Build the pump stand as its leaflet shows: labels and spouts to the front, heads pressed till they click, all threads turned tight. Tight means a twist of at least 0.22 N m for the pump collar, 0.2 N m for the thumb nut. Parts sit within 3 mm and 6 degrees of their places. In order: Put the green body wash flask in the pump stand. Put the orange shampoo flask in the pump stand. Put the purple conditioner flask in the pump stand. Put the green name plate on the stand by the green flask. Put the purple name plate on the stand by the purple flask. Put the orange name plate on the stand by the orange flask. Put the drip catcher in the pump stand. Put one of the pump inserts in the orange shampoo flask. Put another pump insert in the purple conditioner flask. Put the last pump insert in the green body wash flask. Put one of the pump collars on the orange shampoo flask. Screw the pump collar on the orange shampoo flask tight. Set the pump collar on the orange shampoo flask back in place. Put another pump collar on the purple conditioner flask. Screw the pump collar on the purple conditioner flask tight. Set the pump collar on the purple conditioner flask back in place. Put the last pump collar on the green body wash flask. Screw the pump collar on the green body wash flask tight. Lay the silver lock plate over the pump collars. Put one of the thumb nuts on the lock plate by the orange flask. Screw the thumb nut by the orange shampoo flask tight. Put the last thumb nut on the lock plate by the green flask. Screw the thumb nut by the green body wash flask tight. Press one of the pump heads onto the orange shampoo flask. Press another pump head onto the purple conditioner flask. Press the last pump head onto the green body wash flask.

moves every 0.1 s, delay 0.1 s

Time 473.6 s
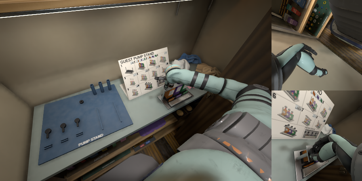C548 R551625375499600501542500591019t512523605i520555605m505555605e603574310 L427718190505585447541450424039t513496604i512425605m506464562e465614159 E469546

Rt504516495
hold
Rt502508498i499496499m500496499
Rt499500500i500499500m500500501
R499498500500497499500t499499500i500501500m500501500
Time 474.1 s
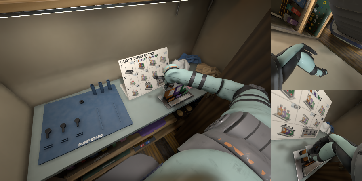C548 R551625375499600501542500591020t512522605i520555606m505555605e603574311 L427718190505585447541450424039t513496604i512425605m506464562e464614159 E469546

R499498500500494499500t500499500i500502500m500502500
R499497499500484500500t500499500i500502500
R499493499500469500500t500498500i500503500m500503500
R499492499500456500500t500496500i500504500m500505500
R499495499499448500500m500504500
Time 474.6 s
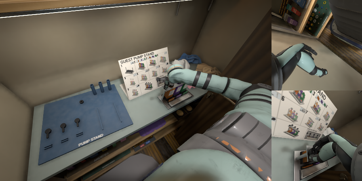C548 R551624375500600500508500600026t512520605i520559606m505558606e609566306 L427718190505585447541450424039t513496604i512425605m506464562e465614159 E469546

R499498499499447500500t501498500m501502500
R500498501500451501500t501500500
R500497502501455501500
R500497503501454501500
R499498502500451501500
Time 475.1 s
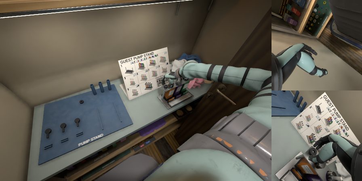C548 R552624375502600500425501567031t513517605i520561606m506561606e610559306 L427718190505585447541450424039t513496604i512425605m506464562e464614159 E469546

R498498500499447501500
R498498499499444501500
R498498499500443500500
R497498499500443500500
R497499499499443499500
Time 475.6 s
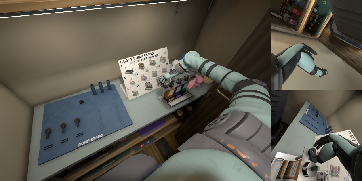C548 R551623375499600501404500471031t513518605i520561606m506561606e595572319 L427717190505585447541450424039t513496604i512425605m506464562e464614158 E469546

R498499500500443498500
R499500500500447498500
R500504500500453499500
R500504500500468499500
hold
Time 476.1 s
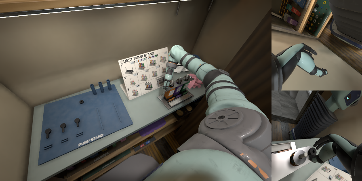C548 R551625375498600500468500405031t513518605i520561606m506561606e578572331 L427718190505585447541450424039t513496604i512425605m506464562e465614158 E469546

hold
hold
hold
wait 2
R500498499
hold
